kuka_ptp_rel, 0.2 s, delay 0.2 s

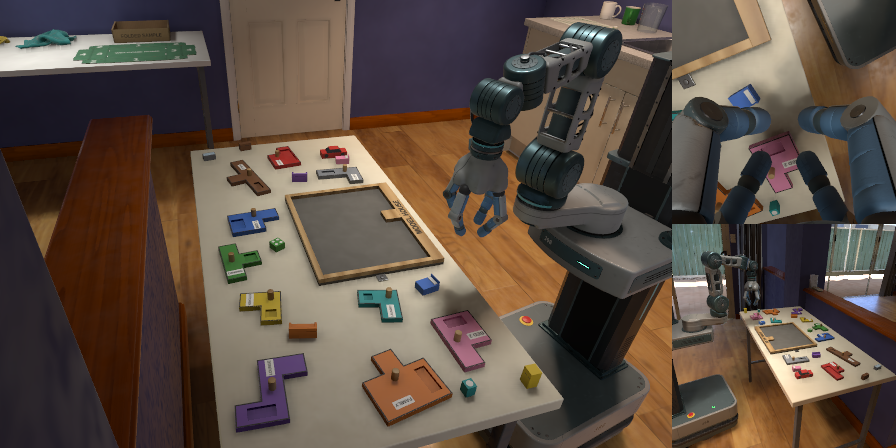R joints 15 -26 -10 118 1 73 -94, 485 9 179, -1 -1 -100, -25 97 0, 40, tips 0 -29 158, 30 0 158, 0 30 158, -30 0 158. Torso joints 476. Base. Camera 1124 623 729, -39 -74 -56, -89 45 3

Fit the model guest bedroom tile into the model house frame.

PTP_REL {A1 -3.53, A2 0.64, A3 7.73, A4 -6.66, A5 -0.41, A6 -0.89, A7 1.14}
GRIP(36.8)
SET_thumb({thumb_x 0.0, thumb_y -4.4, thumb_z 2.0})
SET_index({index_x 4.7, index_y 0.0, index_z 2.8})
SET_middle({middle_x 0.0, middle_y 5.5, middle_z 2.8})
SET_ring({ring_x -5.5, ring_y 0.0, ring_z 2.8})
